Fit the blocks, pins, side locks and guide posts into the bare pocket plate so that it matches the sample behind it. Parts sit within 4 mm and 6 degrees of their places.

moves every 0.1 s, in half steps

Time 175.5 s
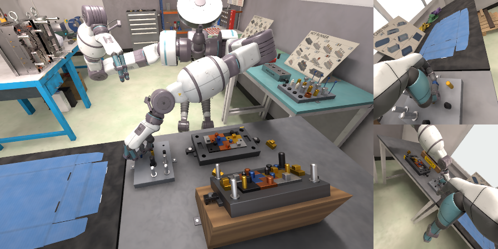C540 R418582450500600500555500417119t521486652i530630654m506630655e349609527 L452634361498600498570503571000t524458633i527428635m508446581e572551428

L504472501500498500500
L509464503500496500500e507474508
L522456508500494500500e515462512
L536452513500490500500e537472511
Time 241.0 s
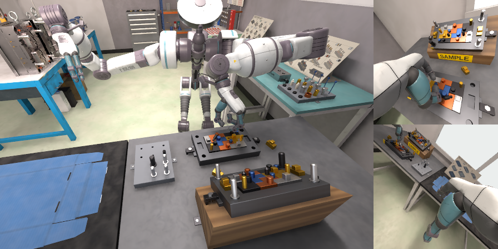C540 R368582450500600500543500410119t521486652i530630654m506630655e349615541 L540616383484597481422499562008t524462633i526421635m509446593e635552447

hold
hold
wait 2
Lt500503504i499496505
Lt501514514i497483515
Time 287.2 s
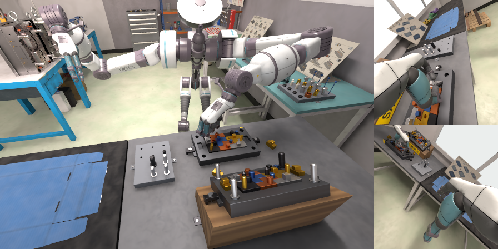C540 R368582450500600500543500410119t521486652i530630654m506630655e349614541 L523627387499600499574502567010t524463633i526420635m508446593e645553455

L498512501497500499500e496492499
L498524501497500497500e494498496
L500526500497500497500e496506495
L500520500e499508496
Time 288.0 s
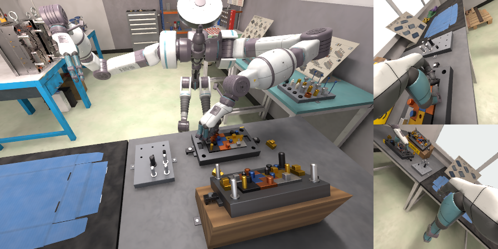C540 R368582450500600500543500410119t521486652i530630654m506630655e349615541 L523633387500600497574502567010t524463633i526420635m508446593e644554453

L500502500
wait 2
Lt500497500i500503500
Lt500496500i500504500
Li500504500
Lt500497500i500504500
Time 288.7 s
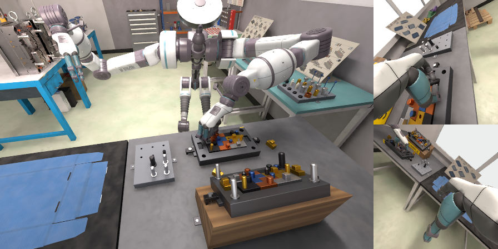C540 R368582450500600500543500410119t521486652i530630654m506630655e349615541 L523633387500600497574502567005t524460633i526424635m508446593e644554453

Li500504501
Lt500497500i500504501
Lt500497500i500504501
Lt500496500i500500501
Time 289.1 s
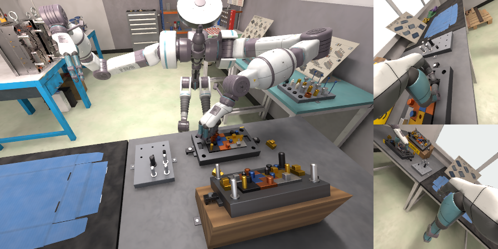C540 R368582450500600500543500410119t521486652i530630654m506630655e349615541 L523633387500600497574502567000t524458633i527428636m508446593e644554453

Lt500500499i500501499m500500499
Lt501498498i501503498m500500496
hold
Lt501497499i501504499m500500496
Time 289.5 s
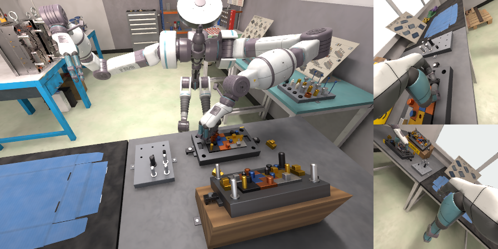C540 R368582450500600500543500410119t521486652i530630654m506630655e349615541 L523633387500600497574502567000t524457633i527429635m508446591e644554453

Lm500500496
Lm500500496
Lm500500496
Lm501500496
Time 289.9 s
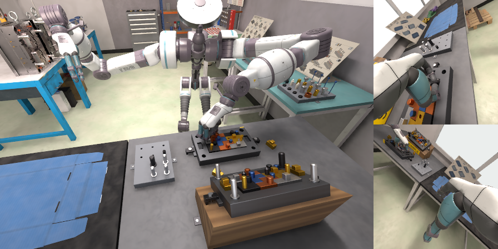C540 R368582450500600500543500410119t521486652i530630654m506630655e349615541 L523633387500600497574502567000t524457633i528429635m508446585e644554453

L500498500
L500496500m500499497
L500494500
L500490500
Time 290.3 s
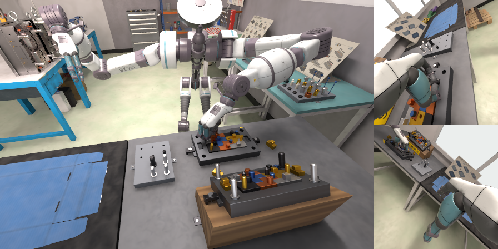C540 R368582450500600500543500410119t521486652i530630654m506630655e349615541 L523633387500600497574502567000t524457633i528429635m509445581e644554454

L500488500
L500484500
L500482500
L500482500
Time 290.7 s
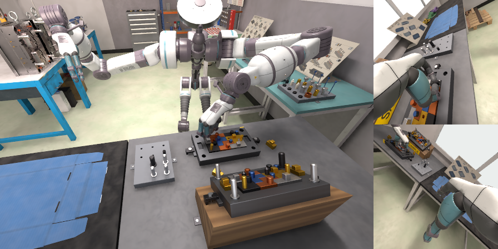C540 R368582450500600500543500410119t521486652i530630654m506630655e349615541 L523629387500600497574502567000t524457633i528429635m509445581e644553454

L500482500
L500486500
hold
hold
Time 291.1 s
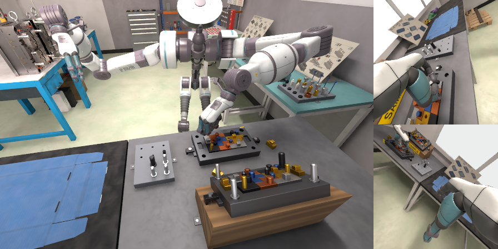C540 R368582450500600500543500410119t521486652i530630654m506630655e349614541 L523627387500600497574502567000t524457633i528429635m509445581e645552455

hold
Lt501496499m499502500
hold
hold
hold
Lm500501501
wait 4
L496494495500506500500
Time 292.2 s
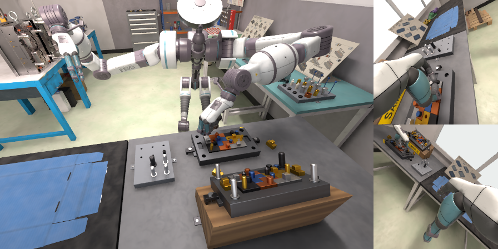C540 R368582450500600500543500410119t521486652i530630654m506630655e349615541 L523627387500600497574502567000t524457633i528429635m508448582e645552455

L492488490500512500500e494498496
L488486483500518500500e489498491
L485488480500524500500
L481492475501528502500
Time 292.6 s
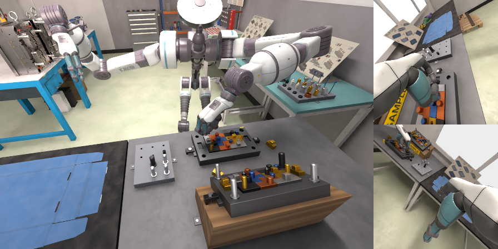C540 R368582450500600500543500410119t521486652i530630654m506630655e349615541 L521624384500600497582502557000t524457633i528429635m508448582e642552453

L480496471501530502500
L479500469501532502500
L479500469502534499500e468532468
L477500470502536499500
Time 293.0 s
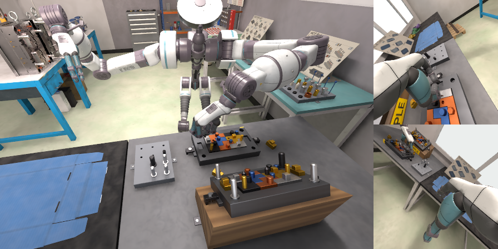C540 R368582450500600500543500410119t521486652i530630654m506630655e349615541 L516624378499600498593502536000t524457633i528429635m508448582e637560447

L477500468500536500500
L477502468500534500500
L478500467500534500500
L479500469500534500500e449524468
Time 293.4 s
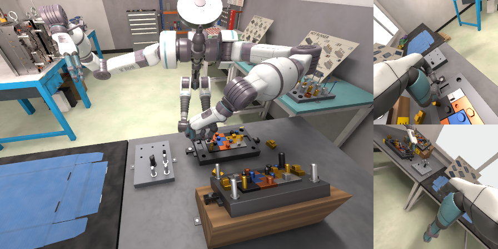C540 R368582450500600500543500410119t521486652i530630654m506630655e349614541 L511624371499600498599502512000t524457633i528429635m508448582e628568439

L477502470500534500500
L475500468500534500500
L477502468500534500500
L478502467499534498500
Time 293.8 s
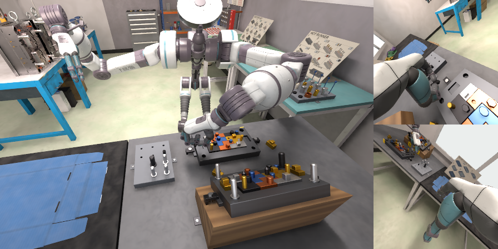C540 R368582450500600500543500410119t521486652i530630654m506630655e349614541 L507624364498600499599502486000t524457633i528429635m508448582e616573433

L477504470499534498500e425512472
L477510470499534498500e416510471
L477518470500534500500e413516472
L477532470502534499500
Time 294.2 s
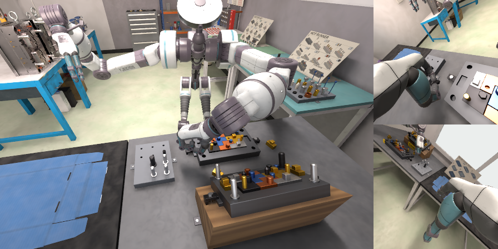C540 R368582450500600500543500410119t521486652i530630654m506630655e349614541 L502626358498600500592502462000t524457633i528429635m508448582e599577427

L478546472499532498500
L478552473499530498500
L482550477499526498500
L486542484499518498500
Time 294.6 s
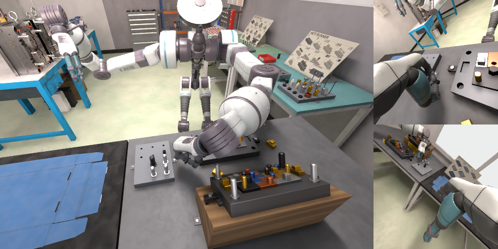C540 R368582450500600500543500410119t521486652i530630654m506630655e349614541 L498636353498600501582502442000t524457633i528429635m508448582e580583424

L492532488499512498500
L497520492499508498500
L497510497
L499502498
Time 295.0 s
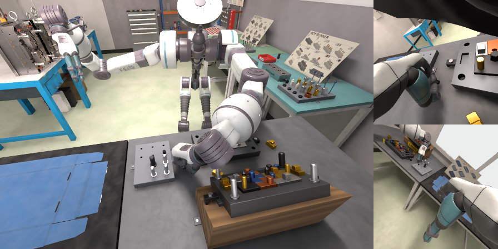C540 R368582450500600500543500410119t521486652i530630654m506630655e349614541 L497641351499600501578502437000t524457633i528429635m508448582e573586424

hold
hold
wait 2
L498506501499500498500
L498514501e498498501
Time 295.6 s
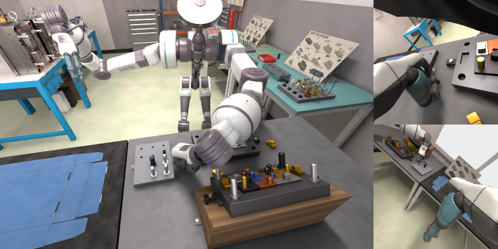C540 R368582450500600500543500410119t521486652i530630654m506630655e349614541 L497641351499600501578501437000t524457633i528429635m508448582e572586424

L498516501
L500510500
hold
hold
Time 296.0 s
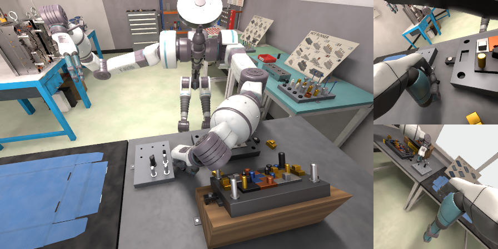C540 R368582450500600500543500410119t521486652i530630654m506630655e349614541 L496643351500600501578501437000t524457633i528429635m508448582e572586424

hold
Rm500499500
Ri497500500m500482500
Ri494500500m500450485
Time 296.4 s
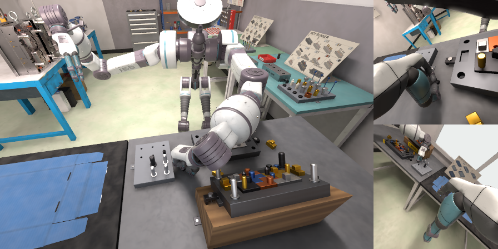C540 R368582450500600500543500410117t521486652i528629654m506619655e349614541 L496643351500600501578501437000t524457633i528429635m508448582e572586424

Ri493500499m502433457
Ri495500499m503447443
Rm503476456
hold
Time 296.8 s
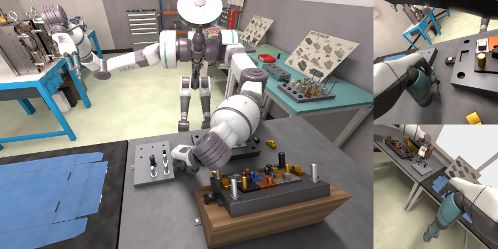C540 R368582450500600500543500410086t521486652i522629653m508556599e349614541 L496643351500600501578501437000t524457633i528429635m508448582e572586424

Rm500499494
hold
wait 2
R515500489t500503501i499489502 Lt500498499i500502499
R532500477499498503500t500507501i499486502 Lt500501500i500501500
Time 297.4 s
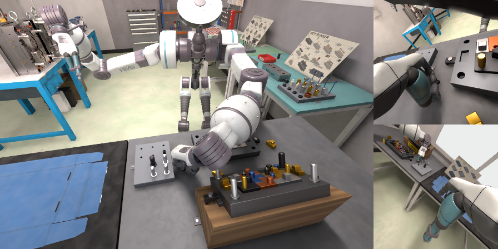C540 R369582450500600500543500410084t521487652i522627653m508555593e349614541 L496643351500600501578501437000t524457633i527429635m508448582e572586424

R549498465497496505500t500510501i500485501 Li500499500
R561500454496496506500t500510500i500488500 Lt500501500
R575500446496496506500t500510500i500489500 Lt500501500i500498500
R583500440495496504500t500510500i500490495
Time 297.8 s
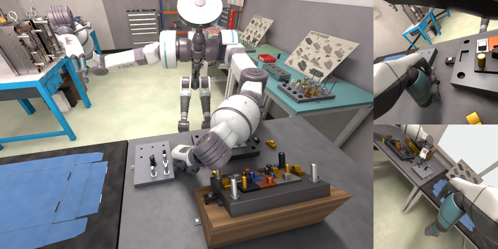C540 R381582440496600498545501411062t522499653i521608654m508555593e347605540 L496643351500600501578501437000t524458634i527428636m508448582e572586424

R588498437493494504500t500511500i501490489 L500496500t500505500i499495500m500500501
R590500434494494506500t500510499i502490485 L500492500t500506500i499493500m501499505
R590500434494494506500t500510494i503491486 L500486500t500504500m501499507
R590500434493494504500t501511486i502491492 L503480501t500501500m501499507
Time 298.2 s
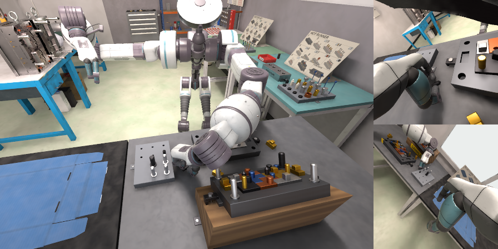C540 R399582427490599496549501413041t522513652i524593639m508555593e346582538 L496642351500600501578501437009t524464633i526421636m508447586e572586424

R590498434491494505500t502511482i501491497 L510474505498498501500m500499506
R592498433491494505500t502509486i501494499e523372467 L518468509498494501500
R594500433491494505500t501508493i501494500 L533462516500488500500
R592504433493494504500t500509498i501495500 L547456522501484502500e597474512
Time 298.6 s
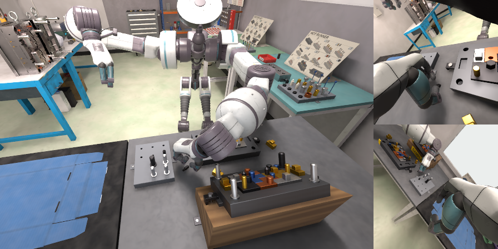C540 R418582413486599491552500415024t524526634i525584635m508555593e350553531 L500635353500600500581500441010t524463633i526420636m508446592e581582424

R590506434493494504500t500508500i501495500 L565450529501478502500e621470521
R592510433491494503500t500506500 L576446538500474500500m500500501e632470530
R590522436491494503500t500502500i500499500 L582442542500470500500e635468539
R587534437493494504500t500501500 L584440544503470501500e630470547
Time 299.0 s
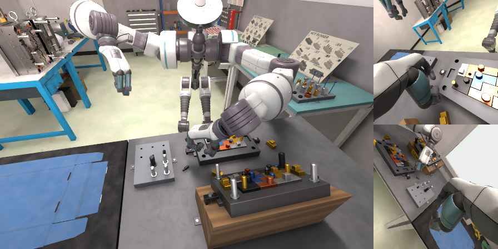C540 R436585398483598487556498417013t524534634i526580635m508555593e361532517 L514624360500600499590499456010t524463633i526420636m508446593e607576429

R583544439493496504500t500502500 L586438543503470501500e621468552
R579552440493496504500t500500499i500498499m500500499 L585438541503470501500e612466557
R576562445493494504500t501504498i501494498m500500496 L585438541501470502500e604466560
R573568446493494504500t500500499i500500499m500500499 L584438544501470502500e597470563
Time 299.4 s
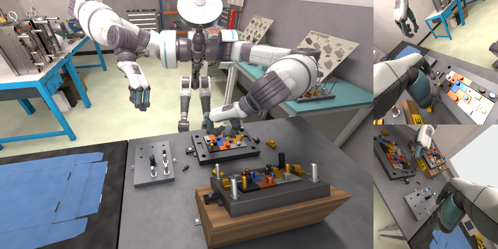C540 R453595386479596483558498419011t524535633i526578635m508555592e374521500 L532611369500600499597500477010t524463633i526420636m508446593e631568441

R570574449493496504500t500503499i500498499m500500499 L584438544502470499500e592472566
R568576450493496504500t500500501i499503501m500500502e556496416 L584436542502470499500e584472569
R568578450495494504500e542528410 L584438542501470502500e579474573
R568578450494494502500e528560406 L584444544501470502500e575480578
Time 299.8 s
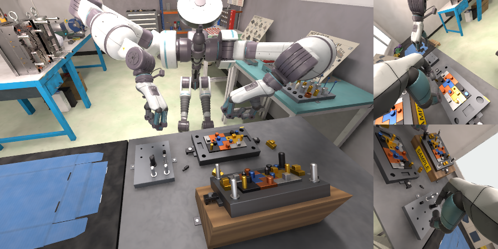C540 R467611375476595479561498421009t524537633i526578635m508555592e385521482 L550598378500600499600500499010t524463633i526420636m508446593e650562456

R567576448492496503500e526570409 L587446545502470499500e573484579
R569574447492496503500i500501500e527580411 L589448544502468499500e567486581
R571568447493496504500e530590412 L591454545502468499500e566492583
R573562446493496504500e533592417 L594458547500468500500e563498587
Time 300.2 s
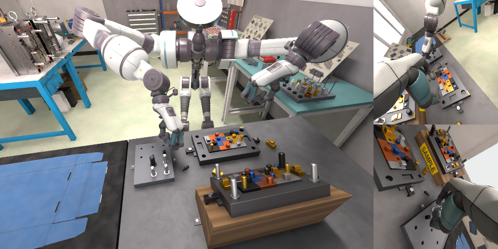C540 R481626365474593475563497423010t524536633i526580635m508555593e392536463 L569588387500600499597500522010t524463633i526420636m508446593e665560473

R569554447493496504500e535588427 L594464547500466500500e560502590
R561546454492496503500e532586439 L594468549502466499500
R549532463494496502500e528560457 L595474550502466499500e551530582
R535522472e520546470 L597480550500466500500
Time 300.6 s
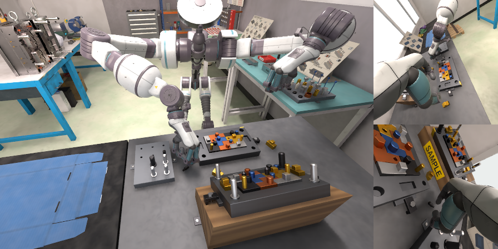C540 R493635356473592472565496424011t524536633i526580635m508555593e399552450 L586581396500600499590501543010t524463633i526420636m508446593e677562492

R521510482496498501500e511534482 L599490549500466500500
R510506492e499528492 L597492550502466499500
Re497516497 L595498550502466499500e531542580
R499502498 L592504547501466497500
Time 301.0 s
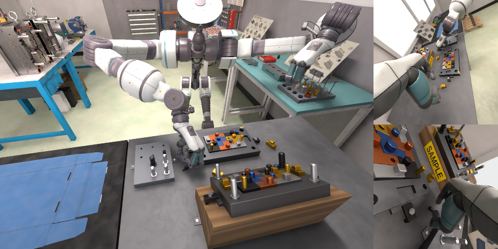C540 R497638353472591470566496425011t524536633i526580635m508555593e401558447 L609579408499600499575501566010t524463633i526420636m508446593e686570511

R499502498 L586512543501470497500
L573508537500474500500
L554508528500480500500
L538506519502486499500
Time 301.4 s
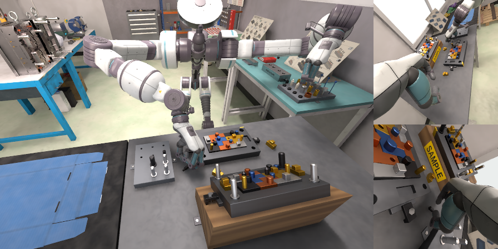C540 R497638352472591470566496425011t524536633i526580635m508555593e400558447 L625581416499600499560501580010t524463633i526420636m508446593e689577525

L520506510501492497500
L512504504
hold
hold
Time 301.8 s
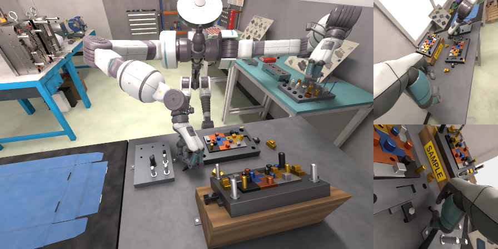C540 R497638352472591470566496425011t524536633i526580635m508555593e400558447 L628582417500600499557500582010t524463633i526420636m508446593e690578528

hold
hold
hold
R499514498498504501500
R497528499499506503500
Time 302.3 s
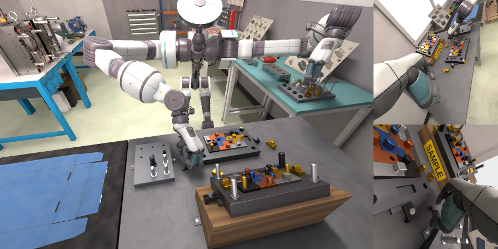C540 R496640352471591470565496424011t524536633i526580635m508555593e401558447 L628582417500600499557500582010t524463633i526420636m508446593e690578528

R499532498499504503500
R499522498
R500514500
R501510502
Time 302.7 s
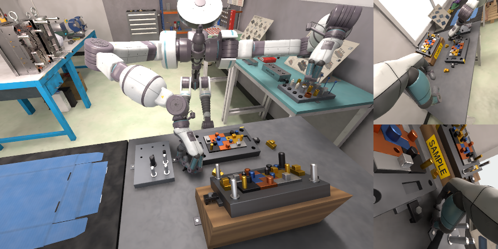C540 R496644352470591470564496423010t524537633i526580635m508555593e402560446 L628582417500600499557500582010t524463633i526420636m508446593e690578528

hold
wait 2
Rt500503500i500497500
Rt500504500i500496500
hold
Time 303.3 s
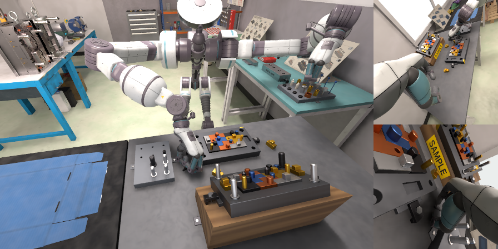C540 R496644352470591470564495423007t524539633i526578635m508555593e402561446 L628582417500600499557500582010t524463633i526420636m508446593e690578528

Rt501503501i501496501
Ri500496501
Rt500502500i500496500
Rt500503500i500495500
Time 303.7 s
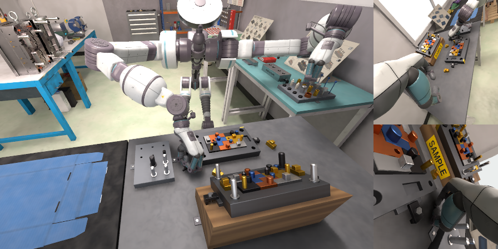C540 R496644352471591470564495423003t524541634i527575635m508555593e402561446 L628582417500600499557500582010t524463633i526420636m508446593e690578528

Rt500504500i501495500
hold
Rt500500499i500499499
R498508501t500501498i500498498m500500498
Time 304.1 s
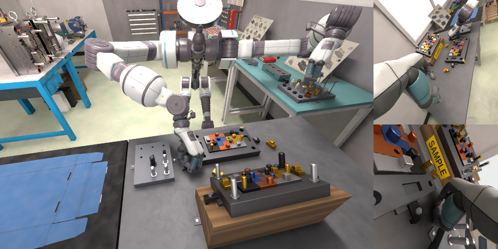C540 R496644352471591470564495423000t524544634i527572636m508555593e402560446 L628582417500600499557500582010t524463633i526420636m508446593e690578528

Ri500497498m500499496
Rt501503499
Rm500500496
Rm500500496
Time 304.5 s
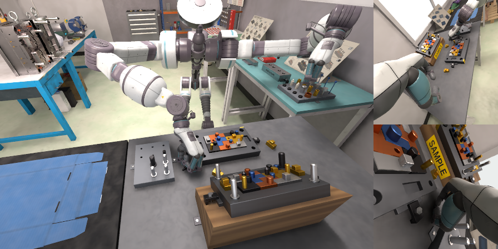C540 R496644352471591470564495423000t524544633i527572634m509554588e402561446 L628582417500600499557500582010t524463633i526420636m508446593e690578528

Rt500502499m500500496
Rm500500496
R500504500m500500496
R500500500
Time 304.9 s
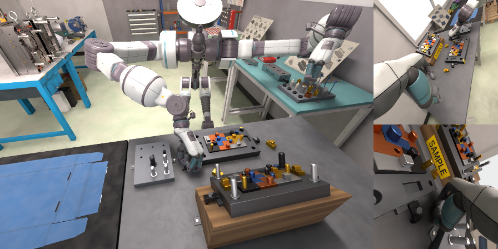C540 R496644352471591470564495423000t524544633i527572634m509554583e402561446 L628582417500600499557500582010t524463633i526420636m508446593e690578528

R500496500m500501498
R500494500
R500490500t500501500i500498500m500501501
R500488500m500500502
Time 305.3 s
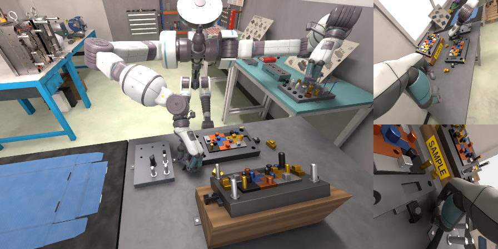C540 R496643352470591470564496423000t524544633i527572635m509555581e402560446 L628582417500600499557500582010t524463633i526420636m508446593e690578528

R500484500m500499503
R500482500
R500480500
R500482500e497496503
